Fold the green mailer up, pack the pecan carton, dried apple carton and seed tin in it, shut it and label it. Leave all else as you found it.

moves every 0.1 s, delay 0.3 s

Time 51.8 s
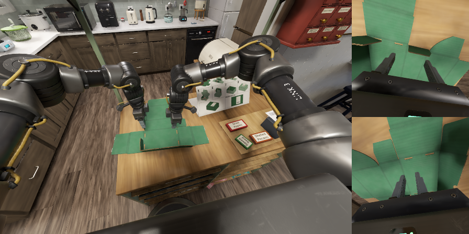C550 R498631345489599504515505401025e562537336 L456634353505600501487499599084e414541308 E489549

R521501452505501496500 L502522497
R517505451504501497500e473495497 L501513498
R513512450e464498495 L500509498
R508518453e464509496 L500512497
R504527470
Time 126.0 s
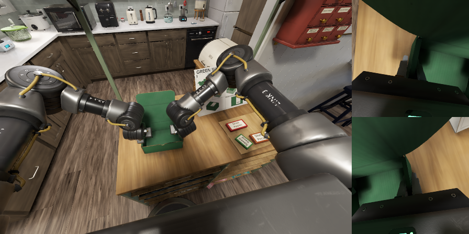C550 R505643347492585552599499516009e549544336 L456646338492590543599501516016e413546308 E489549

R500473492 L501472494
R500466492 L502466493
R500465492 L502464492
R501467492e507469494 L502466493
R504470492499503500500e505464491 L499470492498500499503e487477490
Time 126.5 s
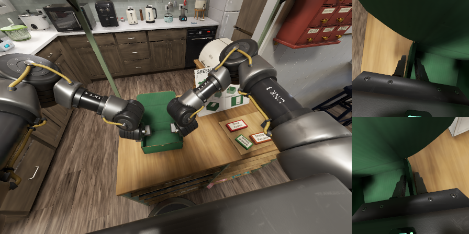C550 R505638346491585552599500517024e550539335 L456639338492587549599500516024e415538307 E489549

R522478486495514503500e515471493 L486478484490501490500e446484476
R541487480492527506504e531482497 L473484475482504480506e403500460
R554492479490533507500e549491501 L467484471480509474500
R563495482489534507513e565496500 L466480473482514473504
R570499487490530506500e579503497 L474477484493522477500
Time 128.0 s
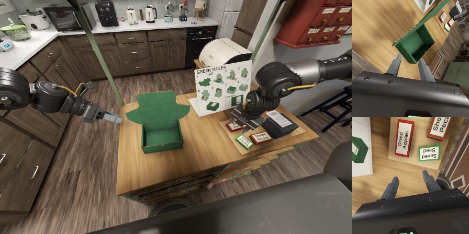C550 R581619335508598518564509424063e630525306 L439598331565573521561466429045e356534262 E489549

R568504498493520503500 L521498533516518496500
R548502498495514502500 L519502526509511498500
R521500499 L509502511504504499503
hold
R498497497 L497500496500499500500
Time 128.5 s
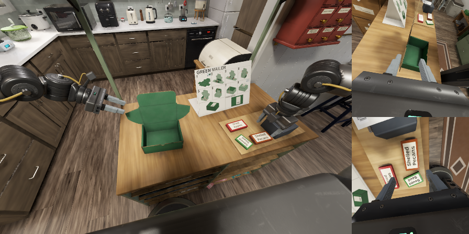C550 R617621335502600503531502405080e651540281 L445592344580558515520497402048e361537271 E489549

hold
hold
hold
hold
hold
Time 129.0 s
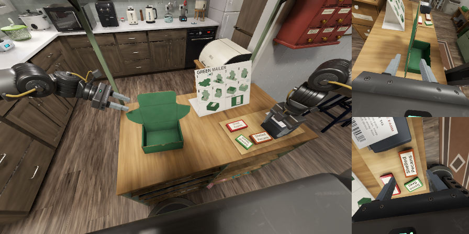C550 R622621335502600501526500403080e652542279 L447593347581557514516500401051e364537274 E489549

hold
hold
hold
R501500499
hold
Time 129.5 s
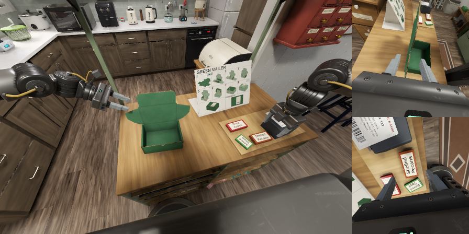C550 R622621335502600501526500403080e652542279 L447593347581558514517500401051e364537274 E489549

hold
hold
hold
R501521499
R501541501500500501500e489506524
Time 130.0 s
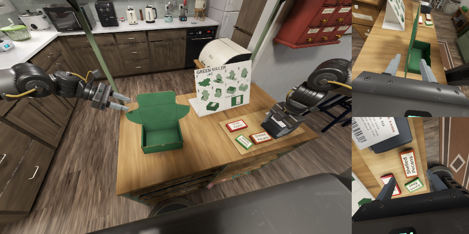C550 R622621335502600501526500403080e651541279 L447593347580558514517500401051e363537274 E489549

R502547501499500502500e489512525
R502543500e490513523
R501539499e491514522
R500534498e491513521
R499521497
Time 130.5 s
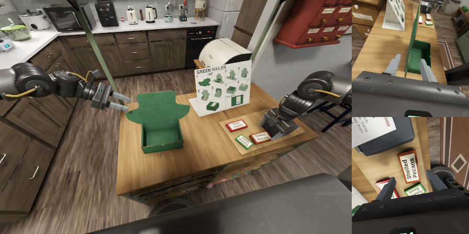C550 R622634336501600500526500403080e651545282 L447592347580558514517500401051e363537274 E489549

hold
R500500499
R501500498501500500469
hold
hold
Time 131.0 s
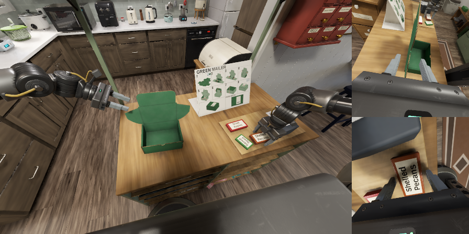C550 R622648336500600500526500403080e649551285 L447592347580558514517500401051e363537274 E489549

hold
hold
hold
R500496499
R500478499
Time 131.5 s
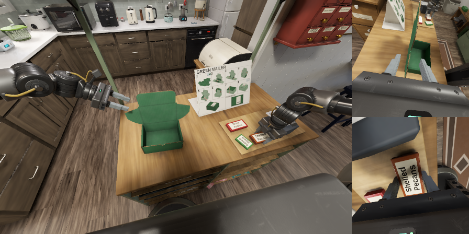C550 R622648336500600500526500403057e650551284 L447592347580558514517500401051e363537274 E489549

R500459498500500500490
R500448497
R500450497
R500469498
hold
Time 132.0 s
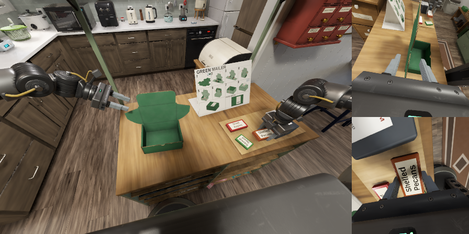C550 R622636336500600501526501404056e651549281 L447592347580558514517500401051e363537273 E489549

R501500499
hold
L500500498
hold
hold
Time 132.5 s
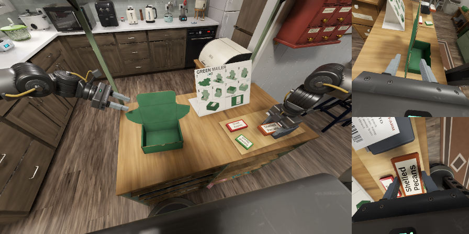C550 R622626336500600500526500403056e652547280 L447592347580558514517500401051e363537273 E489549

hold
hold
R475495497500501500500e486487527
R450490496e478476539
R439492497500501500500
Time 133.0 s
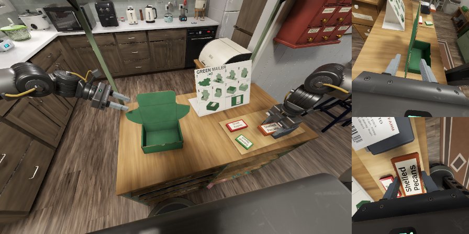C550 R622626336501600500526500403056e652547280 L447592347580558514517500401051e363537274 E489549

R438497498
R437500498499502501500
R437501498
R437501498500502501500e450483553
R436501498500502501500e442479551
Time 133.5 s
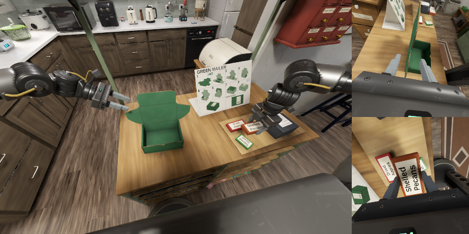C550 R597623336501600501524500403056e645539292 L447592347581558514517500401051e364537274 E489549

R435500499500502500500e440483548
R436501499e437492544
R437501499500502501500e437496538
R438501499500502501500e435500533
R438501499500502501500e436500527
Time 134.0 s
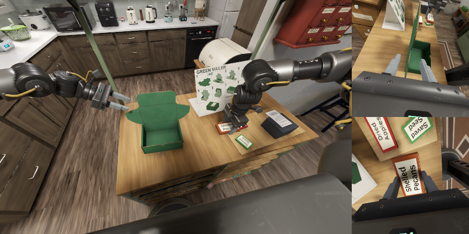C550 R567623336501600500521500402056e621531316 L447592347580558514517500401051e363537274 E489549

R438501497
R438501497500501500500
R438501497500501500500
R439502495
R439502494e436507504
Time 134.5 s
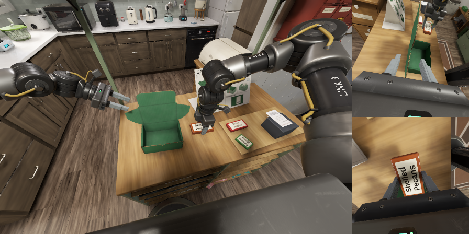C550 R530624336501600500518500402056e589528331 L447592347580558514517500401051e363537274 E489549

R439502492e438507500
R439504492e439509496
R447516494
R458530496
R477544500
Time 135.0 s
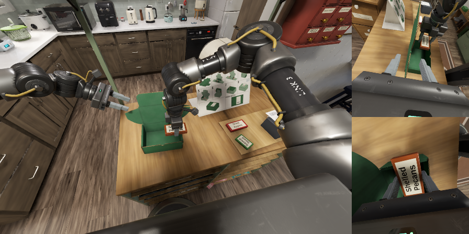C550 R497625334501600500517499401056e556530334 L447592347580558514517500401051e363537274 E489549

R493552502501501501500
R502545502
R503531500501500501520
R503516499
hold
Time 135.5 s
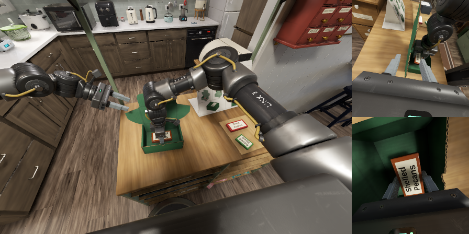C550 R481645333501600500516499401056e536544332 L447592347580558514517500401051e364537274 E489549

hold
hold
hold
hold
R501473496
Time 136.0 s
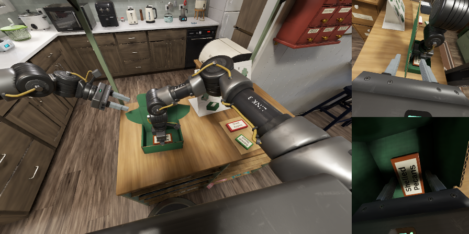C550 R482650334500600500516500401076e536550332 L447592347581558514517500401051e364537274 E489549

R502446494
R508436494
R518443495e517454497
R538462499e533463500
R556483504e548482504
